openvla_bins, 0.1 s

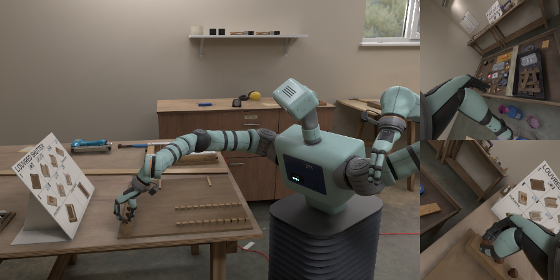R -282 266 1201, 0 96 28, -99 4 -13, 8, tips 13 29 104, 20 50 105, 5 51 105. L 430 87 919, 0 96 28, 55 -24 80, 81, tips 13 10 103, 18 -89 104, 3 -90 105. Base. Camera 1441, 0 -96 -28

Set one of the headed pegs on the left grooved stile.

129 121 126 128 128 128 0 128 128 128 128 128 128 128 128 128 128 128 128 128 128 128 255 128 128 128 128 128 128 128 128 128 128 128 128
